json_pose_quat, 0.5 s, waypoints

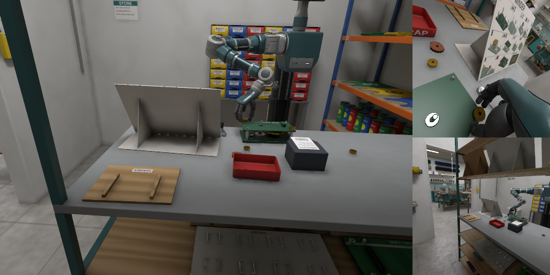R 422 -351 82, 1 0 -100, 33 -94 0, 34, tips 15 22 125, 24 71 126, 6 71 126, -10 40 66, -21 39 59. Base. Camera 1533 -607 455, -92 6 -39, 5 100 2
{"arm": {"position": [0.422, -0.351, 0.082], "rotation": [0.000, -0.986, -0.168, -0.004], "gripper": 0.034, "thumb": [0.015, 0.022, 0.125], "index": [0.024, 0.071, 0.126], "middle": [0.006, 0.071, 0.126], "ring": [-0.010, 0.040, 0.066], "little": [-0.021, 0.039, 0.059]}, "base": [0.000, 0.000, 0.000]}

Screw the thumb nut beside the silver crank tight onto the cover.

{"arm": {"position": [0.420, -0.351, 0.082], "rotation": [-0.001, -0.769, -0.639, -0.003], "gripper": 0.028, "thumb": [0.015, 0.027, 0.125], "index": [0.024, 0.067, 0.126], "middle": [0.006, 0.067, 0.126]}}
